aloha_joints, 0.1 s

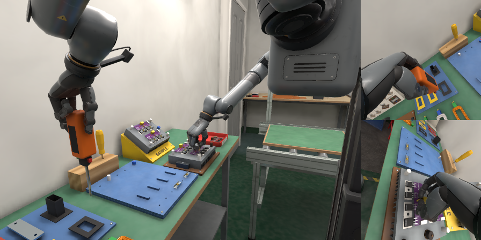R joints 41 68 -84 115 43 -27 9, 456 -152 52, 5 -11 -99, 43 90 -8, 0, tips 17 34 108, 24 53 109, 6 44 68, -13 41 61. L joints 73 115 -90 115 -94 36 -152, 484 389 290, -3 -2 -100, -100 -9 3, 35, tips 15 -21 123, 26 -71 125, 6 -73 124, -14 -43 57. Torso joints 808. Base. Camera 38 665 414, 51 -82 -24, -85 -52 -2
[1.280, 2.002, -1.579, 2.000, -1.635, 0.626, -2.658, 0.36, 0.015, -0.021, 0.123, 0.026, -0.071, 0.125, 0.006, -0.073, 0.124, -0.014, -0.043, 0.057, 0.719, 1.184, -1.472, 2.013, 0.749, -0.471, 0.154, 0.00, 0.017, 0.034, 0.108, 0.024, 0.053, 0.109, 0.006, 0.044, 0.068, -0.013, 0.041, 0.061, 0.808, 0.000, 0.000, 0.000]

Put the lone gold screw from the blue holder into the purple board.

[1.282, 2.003, -1.577, 2.001, -1.634, 0.629, -2.658, 0.21, 0.024, -0.072, 0.098, 0.024, -0.043, 0.115, 0.006, -0.046, 0.112, -0.013, -0.043, 0.057, 0.717, 1.187, -1.472, 2.014, 0.749, -0.470, 0.154, 0.00, 0.018, 0.038, 0.107, 0.024, 0.050, 0.107, 0.006, 0.044, 0.069, -0.013, 0.041, 0.061, 0.808, 0.000, 0.000, 0.000]
